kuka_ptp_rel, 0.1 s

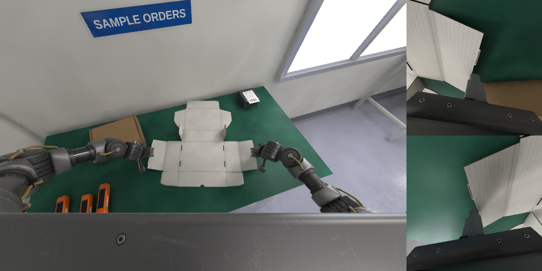R joints 11 28 -29 85 -29 -56 61, 514 -302 45, 42 -2 -91, 1 100 -2, 0. L joints 43 42 -87 85 -27 -41 105, 515 311 44, 42 1 -91, 0 100 1, 0. Torso joints 938. Base. Head 0 57. Camera 119 0 840, 54 0 -84, 0 -100 0

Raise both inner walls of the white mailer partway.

R: PTP_REL {A1 0.01, A2 -0.93, A3 1.14, A4 2.05, A5 -2.37, A6 -2.51, A7 1.43}
L: PTP_REL {A1 0.51, A2 -0.25, A3 1.10, A4 2.02, A5 -2.87, A6 -1.76, A7 2.07}
L: GRIP(0.5)
